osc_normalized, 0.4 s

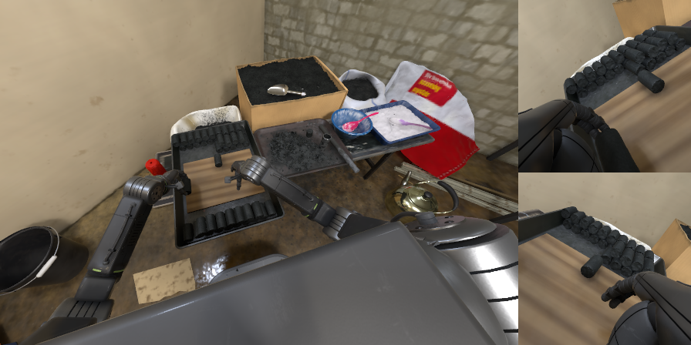R 487 -38 98, -1 26 -97, 100 -1 -1, 75, tips 13 -5 105, 20 83 106, 6 83 106, -9 34 55, -18 33 49. L 514 160 97, 0 -23 -97, -100 2 -1, 58, tips 13 -4 105, 20 -75 105, 5 -75 105, -8 -33 49, -18 -33 44. Base. Camera 120 -20 682, 53 -16 -84, -29 -96 0

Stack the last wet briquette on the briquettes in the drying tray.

[0.512, 0.190, -0.042, -0.004, -0.001, -0.012, -0.86, 0.000, 0.000, 0.000, 0.000, 0.000, 0.000, 0.000, 0.000, 0.000, 0.000, -0.003, 0.006, 0.000, 0.000, 0.000, -0.576, 0.020, -0.037, 0.025, -0.004, 0.024, -0.07, 0.000, 0.000, 0.000, 0.000, 0.000, 0.000, 0.000, 0.000, 0.000, -0.003, -0.002, -0.007, -0.001, -0.003, -0.006, 0.000, 0.000, 0.000]
